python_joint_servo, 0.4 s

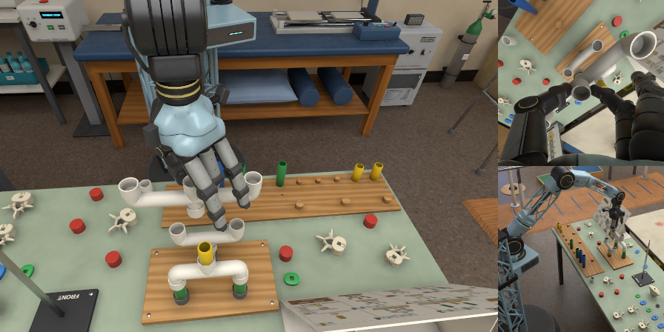R joints 21 41 3 83 -3 55 -39, 785 -256 1027, 1 -1 -100, 93 37 0, 28, tips 0 -27 175, 30 95 176, 0 25 178, -30 96 176. Torso joints 537. Base. Camera 1156 -356 1421, -63 37 -69, 49 87 2
arm.servo_j([0.368, 0.716, 0.049, 1.448, -0.049, 0.967, -0.687])
arm.gripper.move(0.028)
arm.move_thumb(0.000, -0.027, 0.175)
arm.move_index(0.030, 0.095, 0.176)
arm.move_middle(0.000, 0.025, 0.178)
arm.move_ring(-0.030, 0.096, 0.176)
torso.move(0.537)
base.move(0.000, 0.000, 0.000)

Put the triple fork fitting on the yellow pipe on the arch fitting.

arm.servo_j([0.382, 0.826, 0.048, 1.175, -0.050, 1.124, -0.711])
arm.gripper.move(0.013)
arm.move_thumb(0.000, -0.012, 0.170)
arm.move_index(0.030, 0.096, 0.176)
arm.move_middle(0.000, 0.003, 0.170)
arm.move_ring(-0.030, 0.095, 0.177)
